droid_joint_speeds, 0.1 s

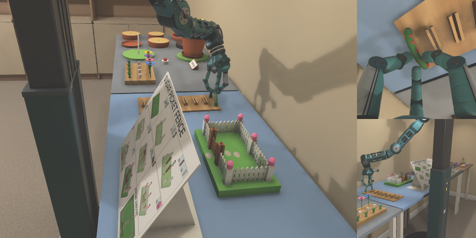R joints -42 34 42 -39 -87 -72, 461 255 68, 0 0 -100, -51 86 0, 20, tips 0 -17 153, 17 10 152, -17 10 152. Torso joints 822. Base. Camera 76 -784 559, 18 84 -51, 98 -18 5

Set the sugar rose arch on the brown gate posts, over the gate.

[0.00, 0.05, -0.13, 0.00, 0.06, 0.05, 0.90, 0.000, 0.000, 0.000, 0.014, 0.013, 0.002, 0.000, 0.000, 0.000, 0.000, 0.000, 0.000, 0.00]
